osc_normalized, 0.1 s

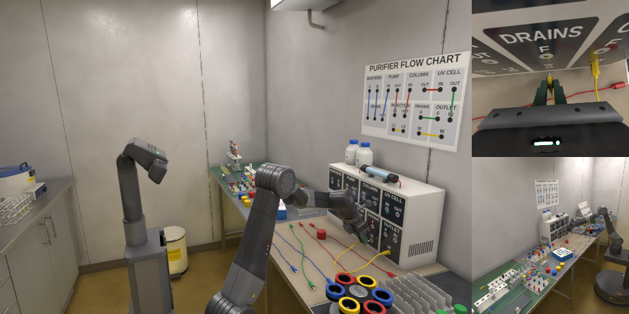R 685 178 56, 49 -1 -87, -2 -100 0, 13. Base. Camera -92 -683 683, 26 94 -23, 96 -28 -4

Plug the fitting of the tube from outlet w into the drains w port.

[0.022, -0.002, 0.002, 0.000, 0.000, 0.000, 0.99, 0.000, 0.000, 0.000]
